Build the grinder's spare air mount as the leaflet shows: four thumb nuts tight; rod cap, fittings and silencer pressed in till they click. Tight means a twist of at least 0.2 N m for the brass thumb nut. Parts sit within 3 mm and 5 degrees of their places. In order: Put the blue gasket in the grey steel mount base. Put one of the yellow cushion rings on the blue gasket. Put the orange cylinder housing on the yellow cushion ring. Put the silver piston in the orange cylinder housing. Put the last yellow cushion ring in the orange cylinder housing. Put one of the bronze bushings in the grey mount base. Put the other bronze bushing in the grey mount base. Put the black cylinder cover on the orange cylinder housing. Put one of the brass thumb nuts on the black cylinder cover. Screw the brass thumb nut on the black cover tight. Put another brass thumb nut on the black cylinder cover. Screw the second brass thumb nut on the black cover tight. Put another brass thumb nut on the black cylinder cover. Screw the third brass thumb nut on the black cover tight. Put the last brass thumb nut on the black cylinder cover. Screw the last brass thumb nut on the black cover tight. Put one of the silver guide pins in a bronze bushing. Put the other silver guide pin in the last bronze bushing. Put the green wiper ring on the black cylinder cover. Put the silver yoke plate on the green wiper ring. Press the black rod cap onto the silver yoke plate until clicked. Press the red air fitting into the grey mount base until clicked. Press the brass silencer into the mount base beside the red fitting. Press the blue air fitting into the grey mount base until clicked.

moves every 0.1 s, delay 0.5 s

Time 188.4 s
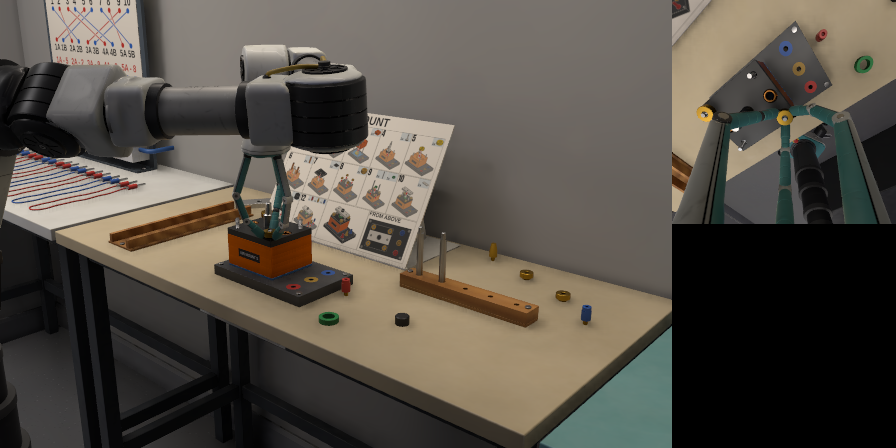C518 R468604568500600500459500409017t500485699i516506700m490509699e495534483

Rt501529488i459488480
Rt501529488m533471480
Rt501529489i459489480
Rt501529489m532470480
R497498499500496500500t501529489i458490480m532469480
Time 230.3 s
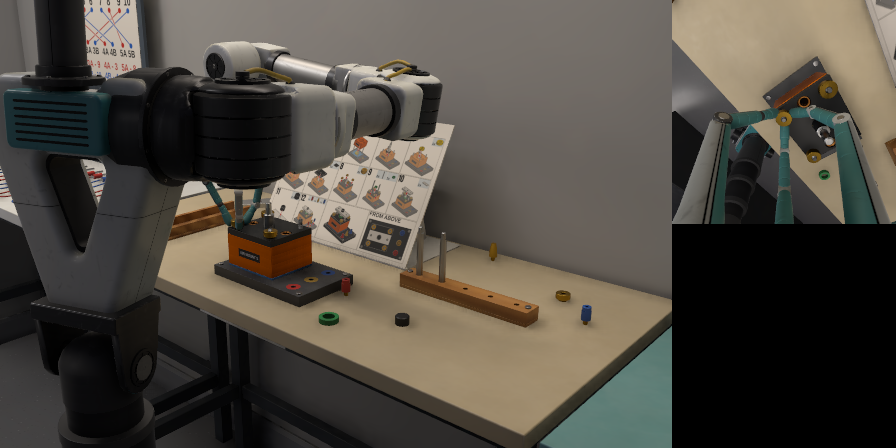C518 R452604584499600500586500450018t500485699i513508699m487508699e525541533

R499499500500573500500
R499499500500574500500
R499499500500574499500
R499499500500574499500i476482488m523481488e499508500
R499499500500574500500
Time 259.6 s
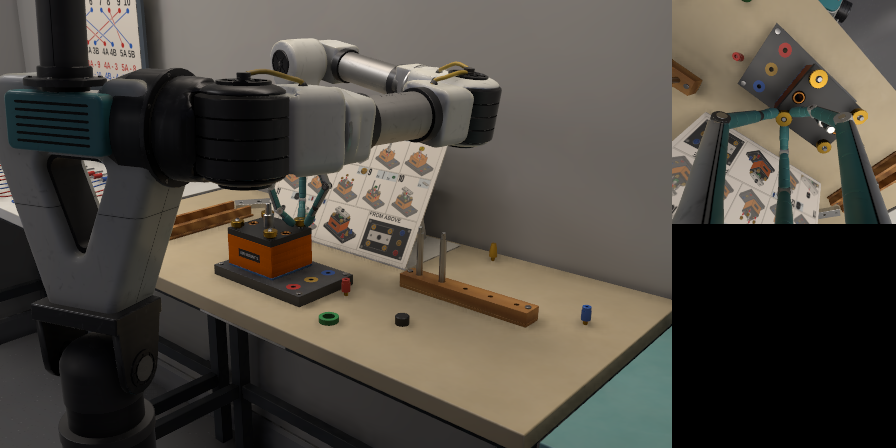C518 R482602582499600500415499553022t500483699i515508699m485509699e543540518

R498498499500427500500
R498498499500426500500
R498499499500426500500t500498500i501501500m499500500
R499499499500426500500
R499499499501426500500t500498501i501501501m499501501
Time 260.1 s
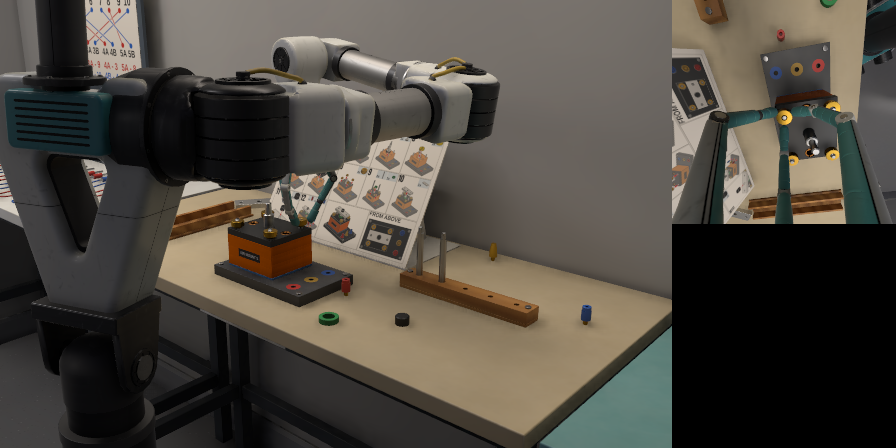C518 R482601582499600500405499468026t500482699i517510699m483510699e543539518

R499499499501427500500m499501501
R499499499501427500500i501500500
R499499500500427500500
R498499500500426500500
R498499500500426500500e501496499
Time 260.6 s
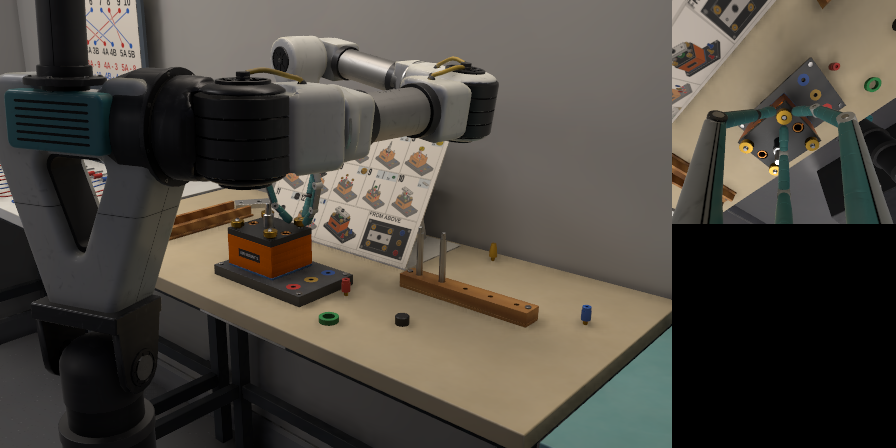C518 R482601582500600499477499403029t500479699i518511699m482510699e542538518

R498499499500426500500
R499499499500426500500
R499499499500426500500
R499499500501427500500
R499499500501427500500
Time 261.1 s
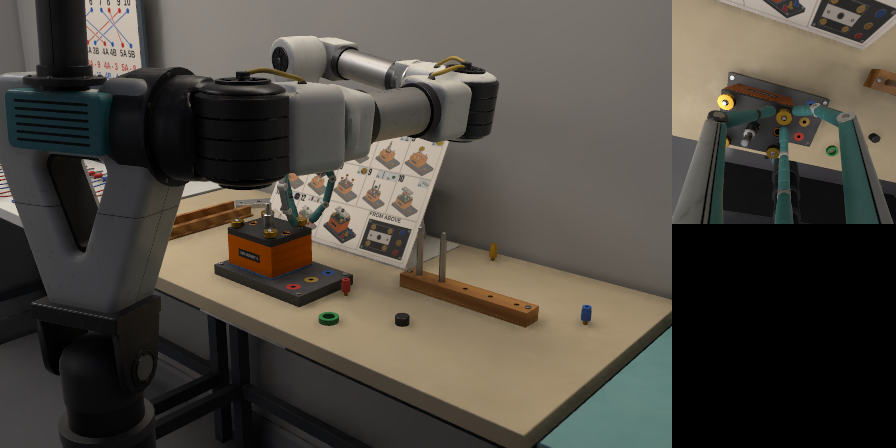C518 R482601582500600500569500428031t500479700i519511699m481511700e542538518

R499500499500427500500
R499501499500426500500
R499502499500426500500
R499502500500426500500
R499501500500430500500t500503500i498499500m503498500
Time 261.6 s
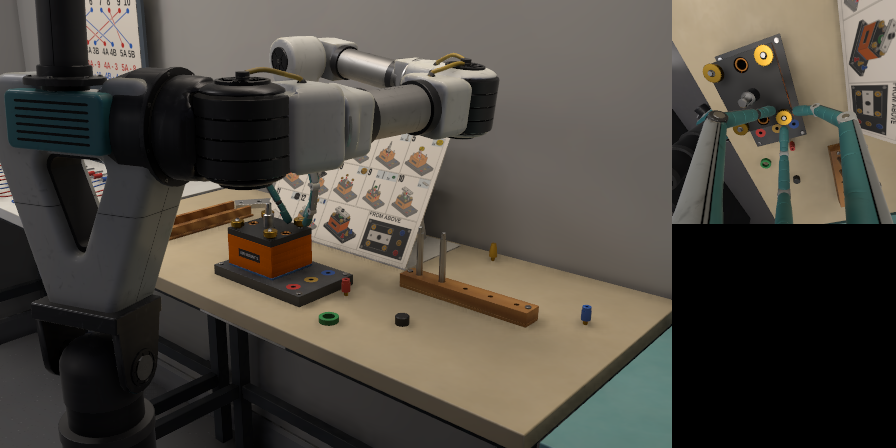C518 R482601582500600500598500519031t500479700i519511699m481511700e543537518

R498501500500447500500t500505500i493496500m505497500
R498500499500467500500t500505500i491495500
R498499499500484500500t500501500i496498500m505497500
R499499499t500504499i497498499m505497498
Rt500512496i488492495m516492494
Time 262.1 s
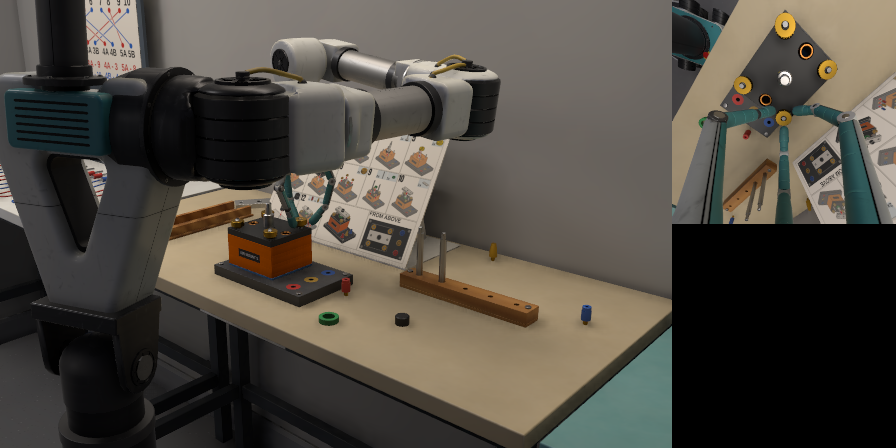C518 R482602582500600501537500593029t500479700i518511699m482511700e543538518

Rt500520493i478486490m524487489
Rt500521492i475484488m527486488
hold
R498498499500503500500m525485488
R498498500500522500500t500516495i480486491m520486491
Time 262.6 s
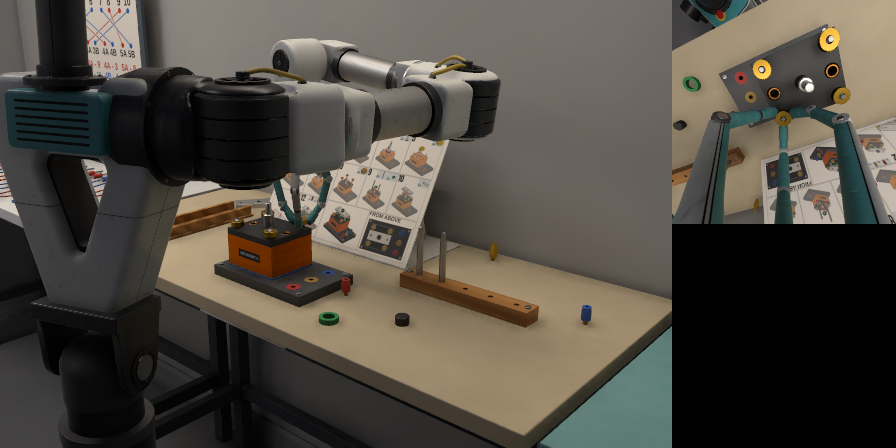C518 R482602582499600500509500600019t500484699i513508699m486508700e543538518

R498499500500544500500t500513496i483488493m516488493
R498499500500562499500
R498499499500570499500e500498500
R498499499500573500500m517489493
R498499499500574500500
R498499500500575500500t500516495i480486491m520487492
R498499500500575500500t500518494i478485490m523486490
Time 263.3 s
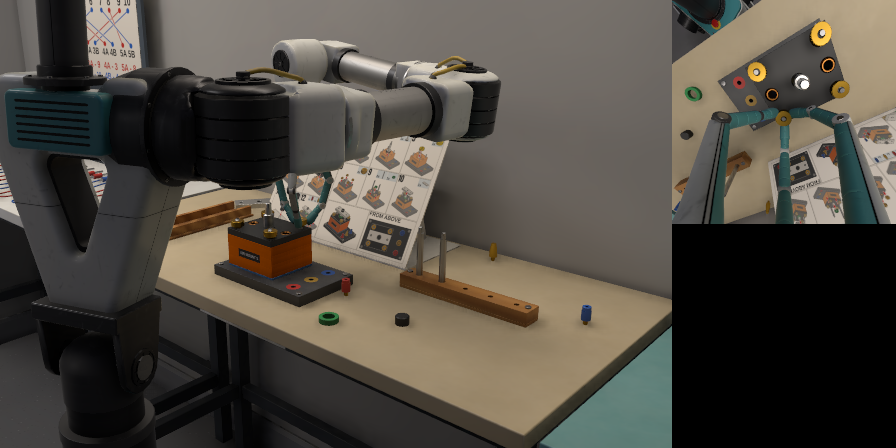C518 R482603582500600500535500594018t500484699i513508699m487508699e543538518

R498499500500575500500t500520493i475484488m525484489
R498499500500575500500m525484488
R498499500500575500500
R498499500500574499500i476483488
R498499500500574499500
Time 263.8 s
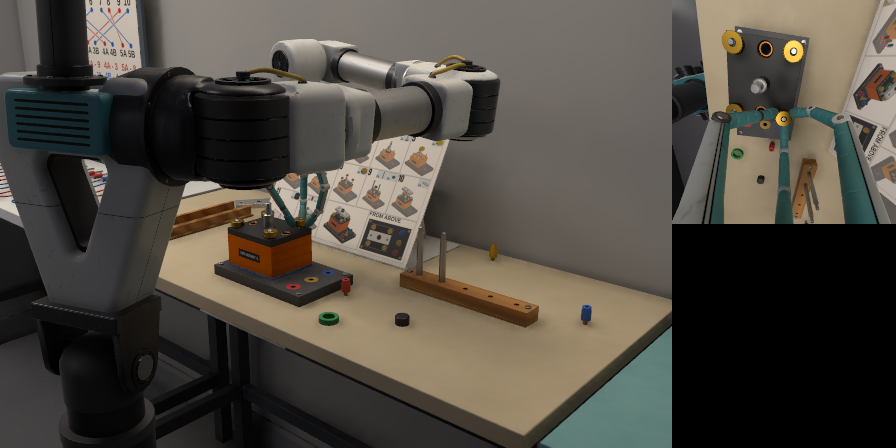C518 R482603582500600500598500522018t500484699i513508699m487508699e543538518

R498499500500574499500
R498499500500575500500e501499499
R499498500500575500500
R499498500500575500500t500519493m523483489
R499499500500575499500
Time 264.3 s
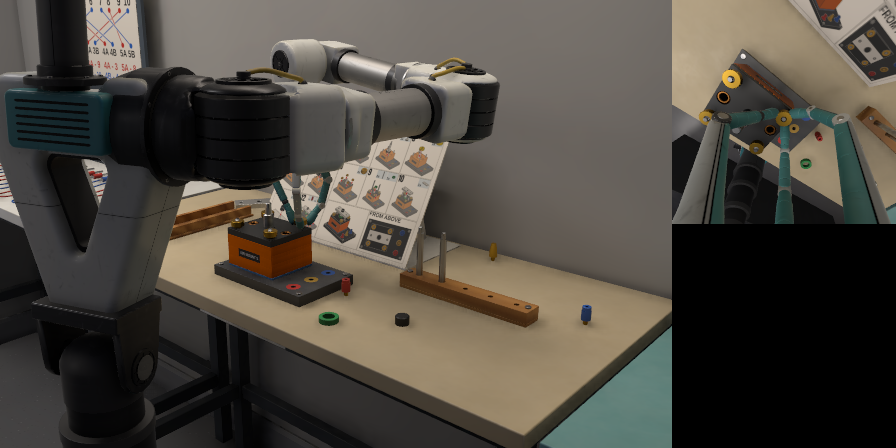C518 R482603582500600500570500429018t500485699i512508699m487509699e542539518

R499499500500575499500
R499499500500575499500
R499499500500575500500
R499499500500575500500
R499499500500575500500m522482489
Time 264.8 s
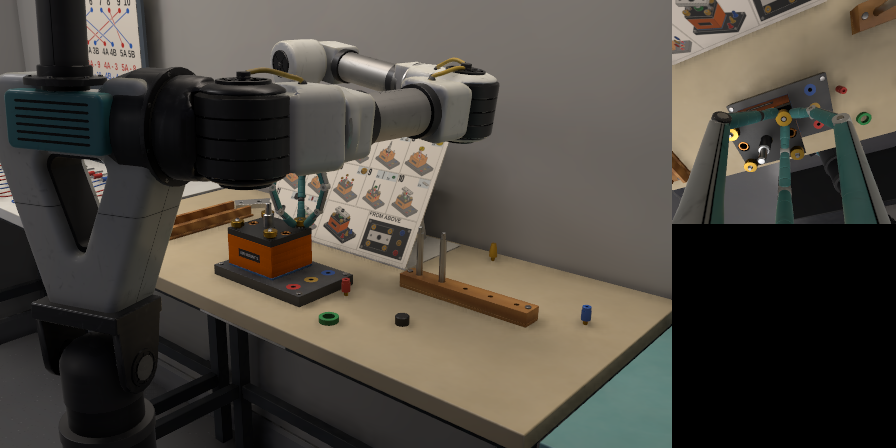C518 R482603582500600499476499403018t500484699i512508699m488509699e542539518

R499499500500574499500
R499499500500574499500
R499499500500570500500t500515495i481487491m517487492
R499498499500550500500t500505499i494495498m506496498
R499498499500524500500t500499500i500501500m500501500
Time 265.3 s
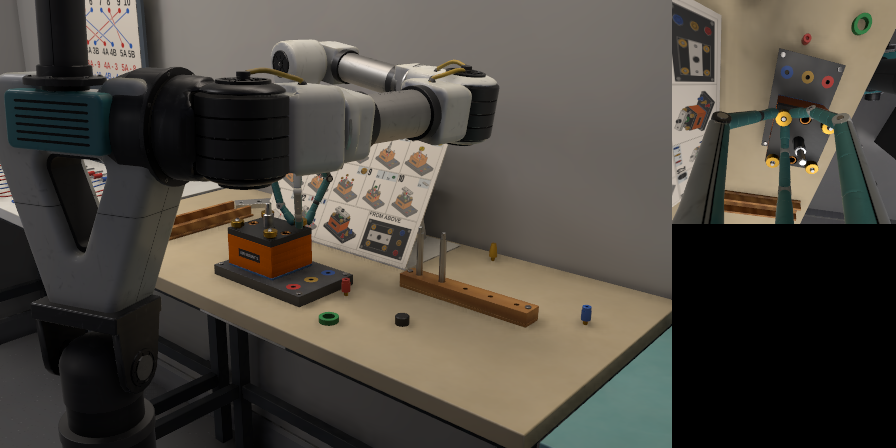C518 R482603582499600500405499469018t500484699i512508699m488509699e543540518

R499497499500488500500t500499500i501501500m499501500
R499497499500459500500t500498500i501501500m499500500
R499496499500440500500t500498500i501501500m498500500
R499496500500431500500t500497500i502501500m498501500
R499497500500428500500t500499500
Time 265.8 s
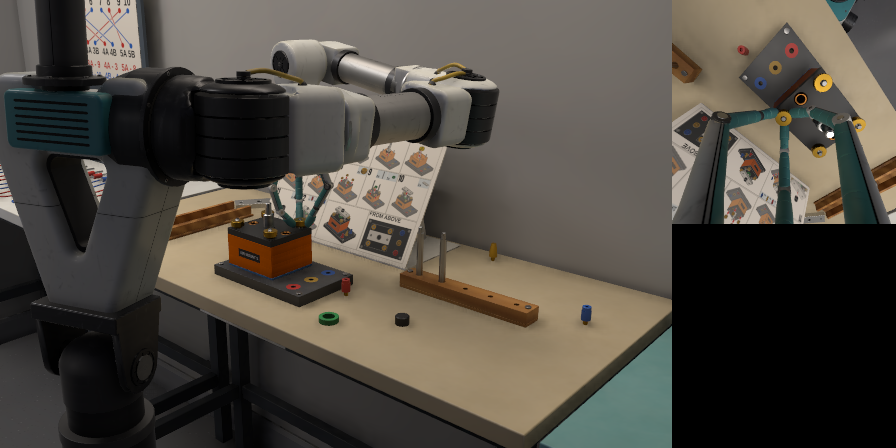C518 R482603582499600500416500554020t500483699i514508699m487509699e543541518

R498497500500427500500i502501500m498501500e501495499
R498498499500426500500t500499500i502501500
R498498499501426500500m498500500
R498499499500426500500i501500500
R499499499500426500500
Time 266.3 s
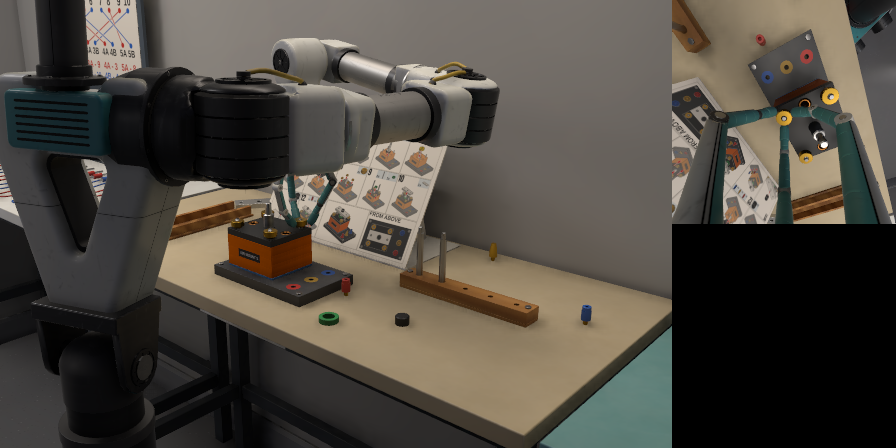C518 R482602582499600500400499497026t500480699i516510700m484510699e542540518

R499499499500427500500
R498498499500427500500
R498498500501427500500
R499499500501426500500
R499499500500426500500
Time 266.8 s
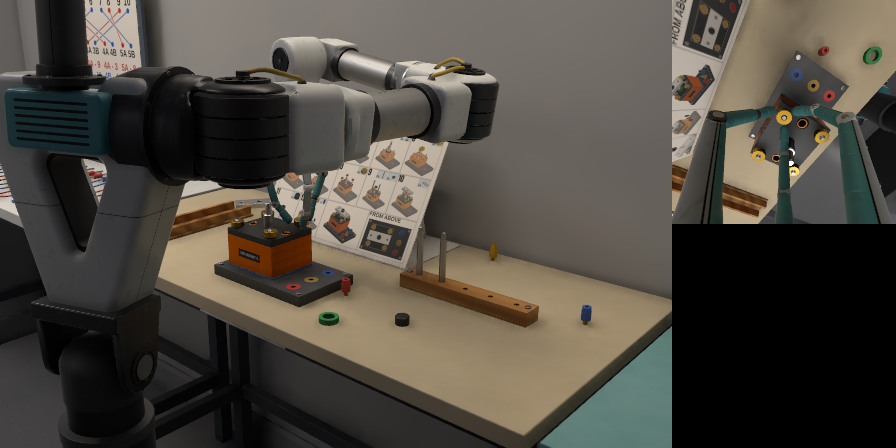C518 R482602582500600499449499414030t500479699i518511700m482510699e542539518

R499499499500426500500
R499499499500426500500
R498499499500426500500
R499499499500427500500
R499499499500427500500
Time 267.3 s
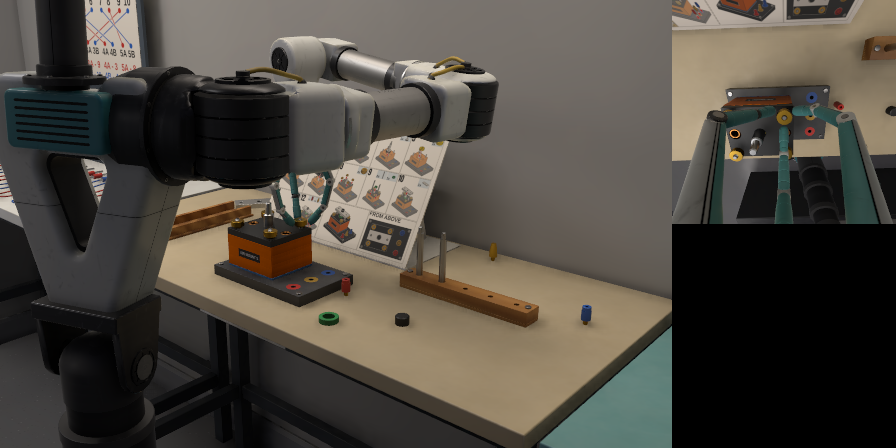C518 R482601582500600500545500410030t500479699i518511700m481510699e542538518

R499500500500427500500
R499500500500426500500
R499501500500426500500
R499501499500426500500
R499502499500426500500e502498498
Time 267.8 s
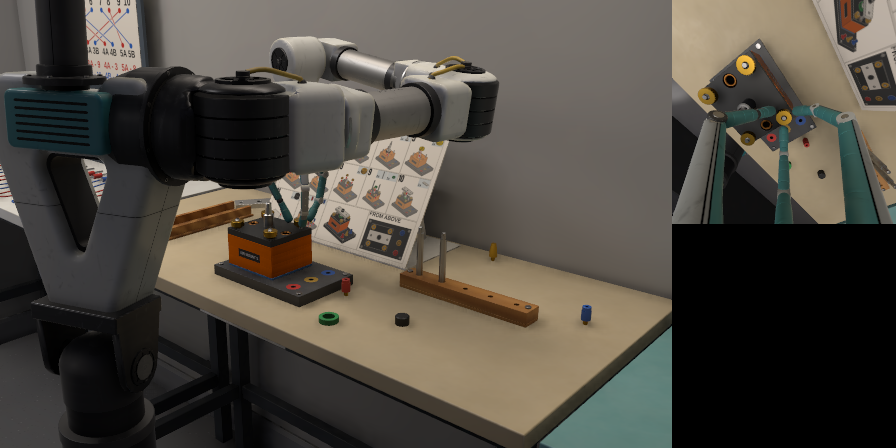C518 R482601582500600500599500489030t500479699i518511700m481510699e542538518

R499502499500430500500t500502500i498498500m502499500
R498501500500447500500t500508500i496497500m507496500
R498500499500467500500t500510500i496497500m504498500
R498499499500484500500t500505500i495498500m504498500
R499499500t500499500i495497500m500500499
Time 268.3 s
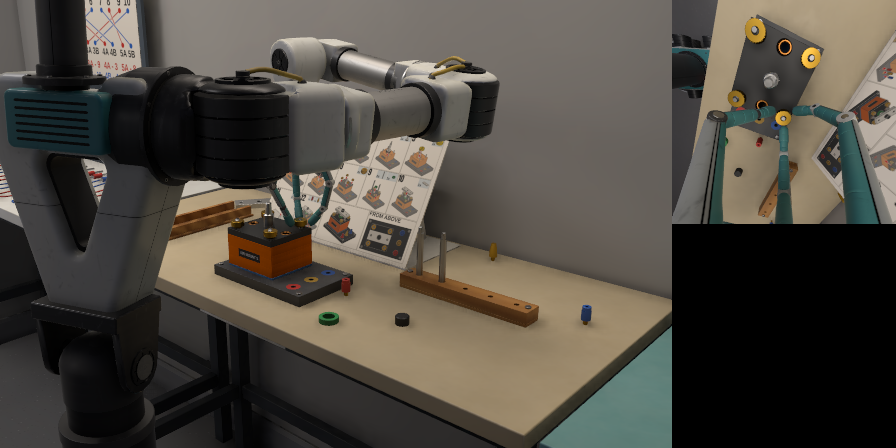C518 R482602582500600500562500578030t500479699i518511700m481510699e543538518

Rt500505498i495497498m506497498
Rt500514495i487492494m516492494
Rt500519494i482490492m520490493
Rt500520493i480489491m521488491
R499499500500504500500t500522492i477487489m525485489
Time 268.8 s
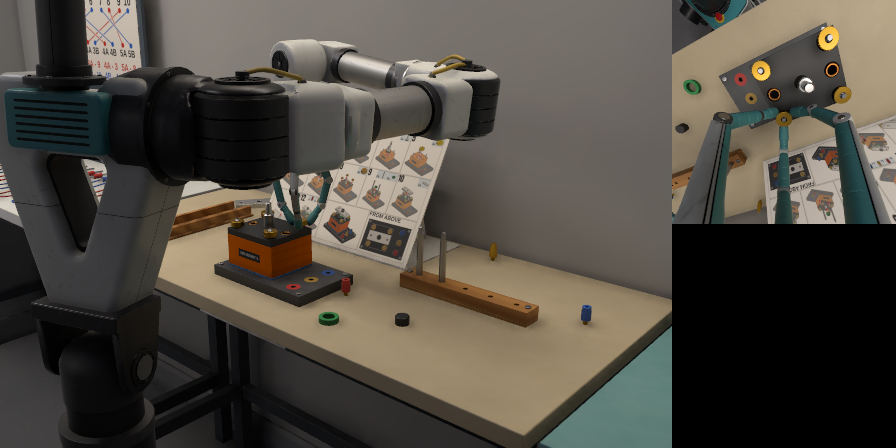C518 R481603582500600500509500600021t500484700i514509700m484509700e543538518

R499499500500522500500t500522492i475487489m526484489
R500498500500544500500m526484488
R499498500500562500500
R499499500500570500500
R499499500500573499500i474489489m524482489
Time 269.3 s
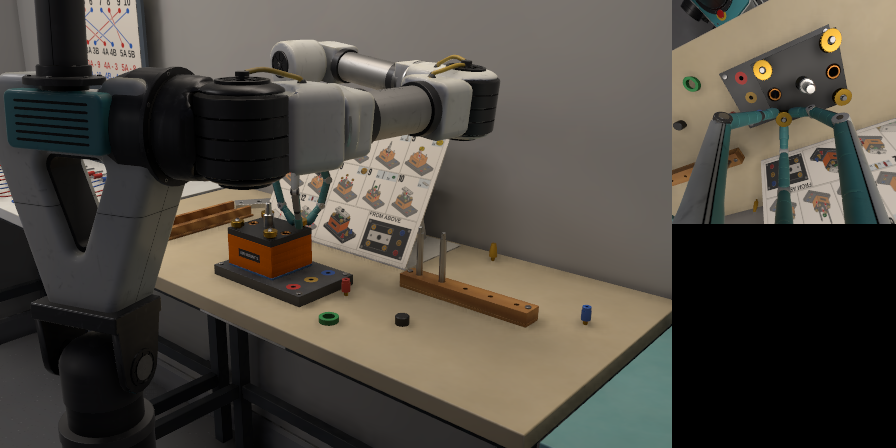C518 R481603582500600500508500600018t500485699i513507699m486508699e543538518

R499499500500574499500
R499499500500575499500
R499499499500575500500
R499499499501575500500
R499499499500575500500
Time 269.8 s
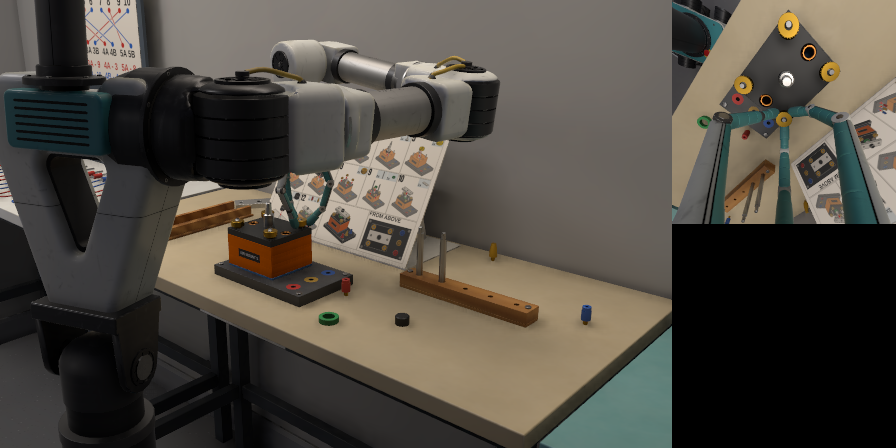C518 R481603582500600500568500574017t500485699i514506699m487509699e543538518

R499498499500575500500i474489489m524481488e501499499
R499498499500574500500
R499498499500574499500
R498499499500574499500
R498499499500575499500
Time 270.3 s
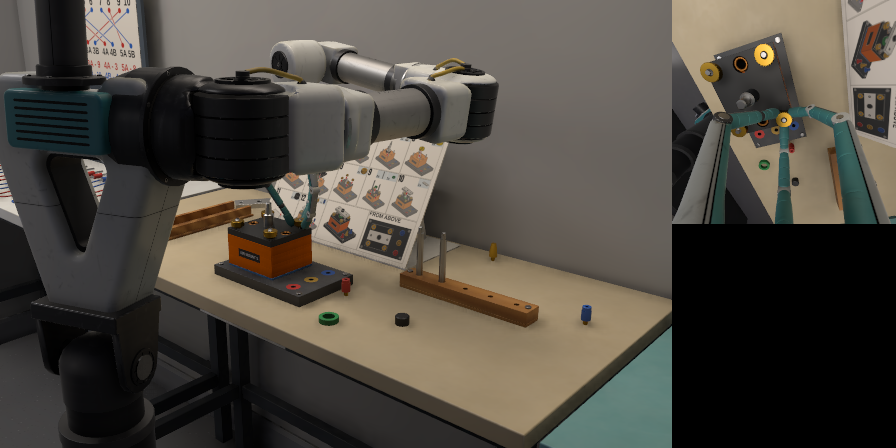C518 R482603582500600500598500482017t500485699i513506699m486508699e543539518

R498499499500575500500
R498499499500575500500
R498499499500575500500
R498499500500575500500
R498499500500575500500
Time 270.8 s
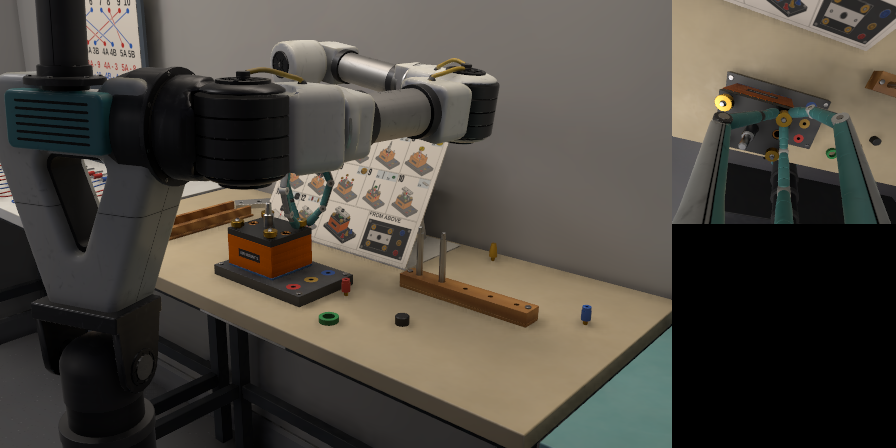C518 R482603582500600500536500407017t500485699i513507699m486508699e542539518

R498499500500575500500
R498499500500574500500i474490489m524481488e501500499
R498499500500574500500
R498499500500575500500
R498499501500575500500
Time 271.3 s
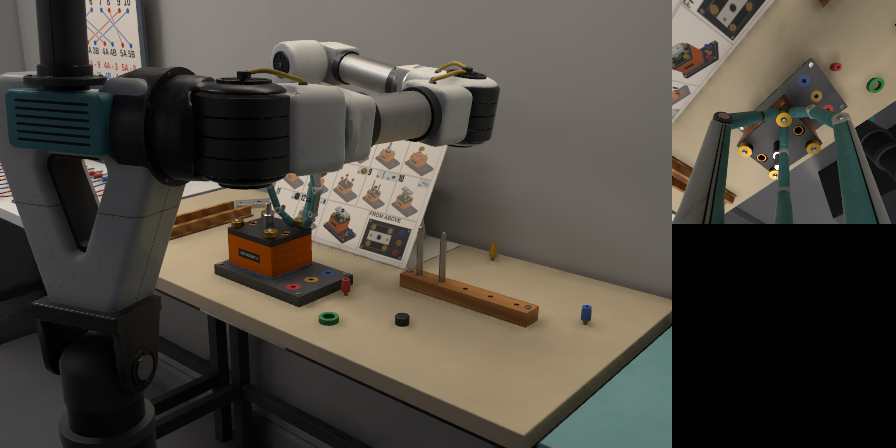C518 R482603582500600500440499420017t500485699i513507699m486508699e543540518

R498499501500571500500t500516495i480492493m518485492
R498498501500550500500t500506498i493497498m506495498
R498498501500523500500t500499500i501500500m499500500
R499497501500488500500t500499500i501501500m499501500
R499496500500459500500t500499500i501502500m498501500
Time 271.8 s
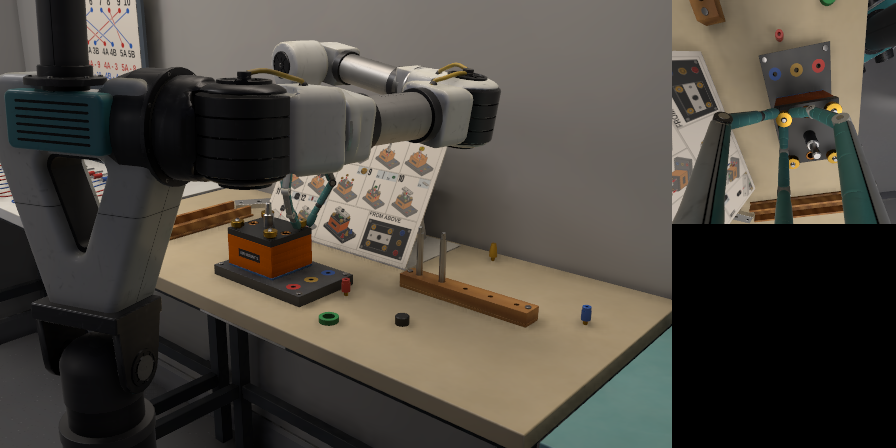C518 R482603582499600500400499509018t500485699i513507699m486508699e543541518

R499496500500440500500t500499500m498501500
R499496500500431500500t500497500i503502500m497502500
R498497500500428500500t500496500
R498497499500427500500
R498498499500426500500i501501500
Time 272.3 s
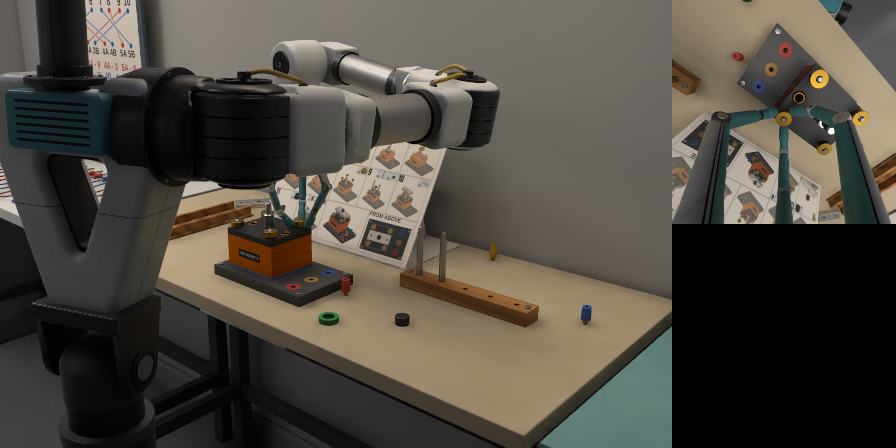C518 R482603582499600500412499548022t500482700i515508700m485509699e543541518

R499499499501426500500
R499499499501426500500
R499499499501427500500
R499499499500427500500
R498499500500426499500m499501500
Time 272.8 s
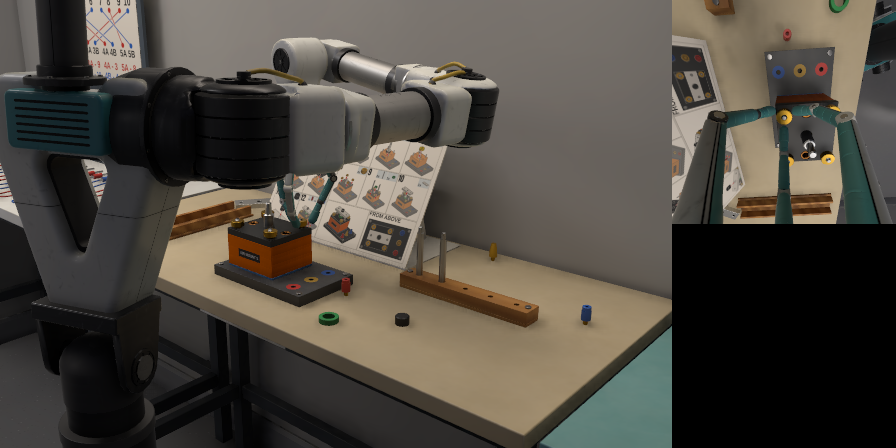C518 R482602582499600499409499459030t500478700i518510700m481511700e542540518

R499499500500426499500e501495499
R499499500500426500500
R499498499500426500500
R499498499500427500500
R498499499500427500500
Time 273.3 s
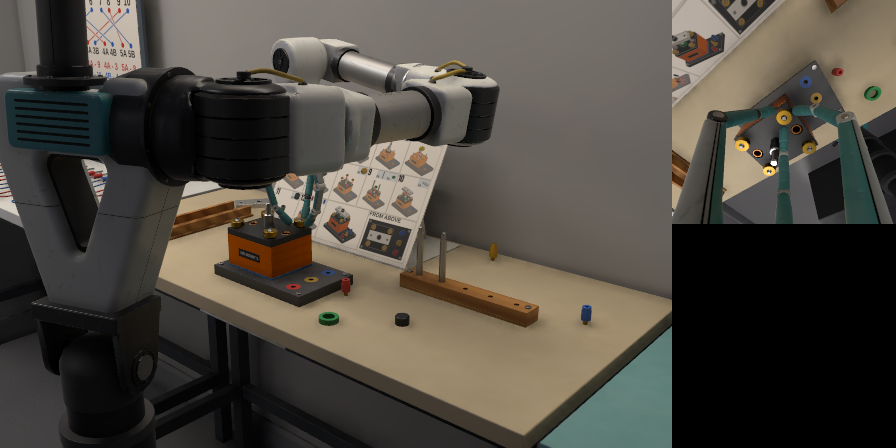C518 R482602582500600499486499401031t500478700i519511700m482510699e542540518

R498499499500427500500
R499499499500426500500
R499499499500426500500
R499500499500426500500
R499501500500426500500
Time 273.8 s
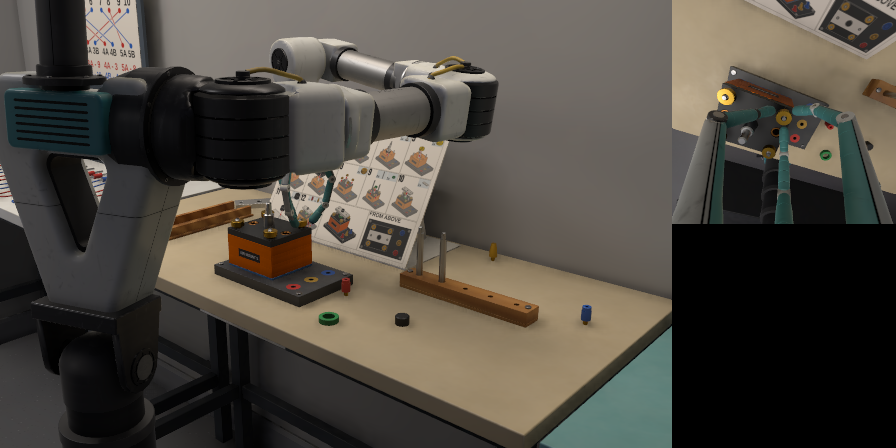C518 R482602582501600500576499435031t500478700i519511700m481511699e542538518

R499501500500426500500
R499502500500427500500
R499502499500427500500
R498502499500430500500t500503500i497498500m502499500
R498501499500447500500t500509500i495497500m507496500
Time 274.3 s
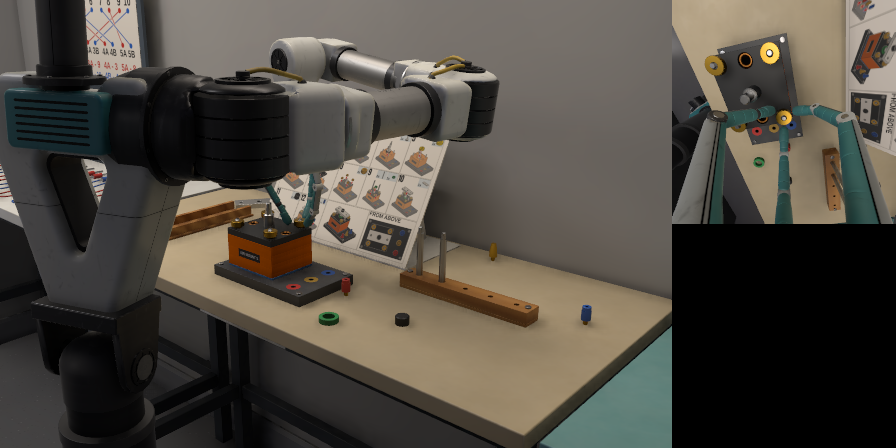C518 R482602582501600500596499529031t500478700i519511700m481511699e543538518

R499500500500466500500t500506500m509495500
R499499500t500501500i495497500m504498500
Rt500503499i498499499
Rt500512496i489493495m511494495
Rt500518494i482489492m519490492
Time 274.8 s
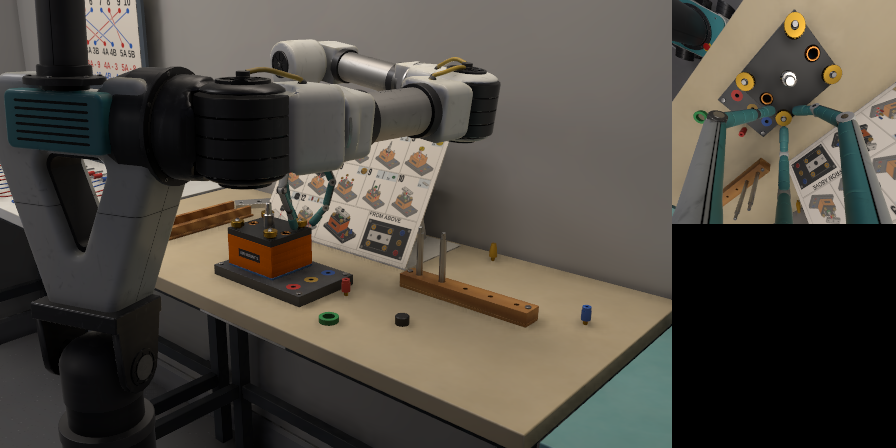C518 R482603582500600501529499596028t500480700i517510700m482510699e543539518

Rm518489492
hold
R499498499500504500500i483489493
R499498499500522500500
R498498499500544500500
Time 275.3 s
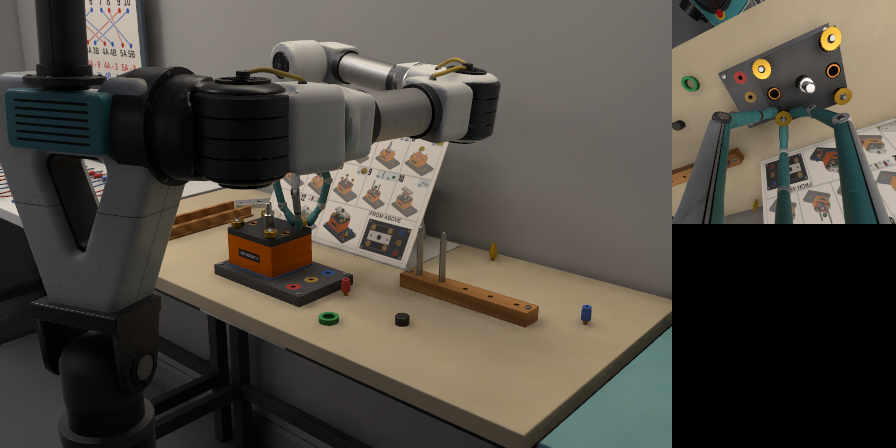C518 R482603582500600501508500600018t500484699i513508699m487508699e543539518

R498498500500562500500e500498500
R498498500500570500500
R498498500500573500500i483488493m516487493
R498498500500574500500
R498498500500575500500
R498498499500575500500t500518494i481487492m519486492
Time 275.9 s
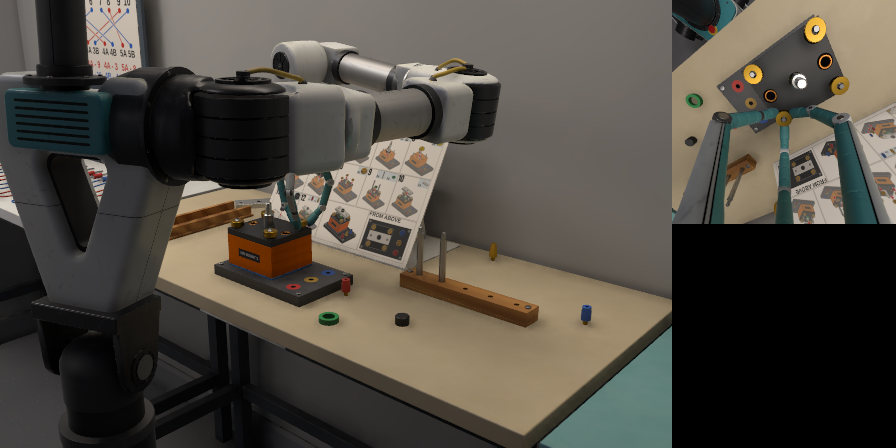C518 R482603582500600500543500590018t500484699i513508699m487509699e543539518

R498499499500575500500t500520493i479485490m522484490
R498499500500574500500t500522492i476484489m524483489
R498498500500574499500
R498498500500575499500i476483489
R498498500500575500500m524482488
